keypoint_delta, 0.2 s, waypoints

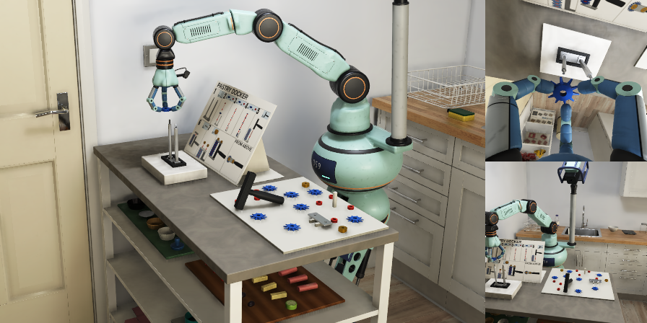R -257 634 2312, 0 100 0, 19 0 -98, 40, tips 0 -29 133, 24 14 132, -24 14 132. Base. Camera 1717, 0 33 94, 100 -1 0

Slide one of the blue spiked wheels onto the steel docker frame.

R510530510503500486497500514t500507497i491495495m509495495 B500500500
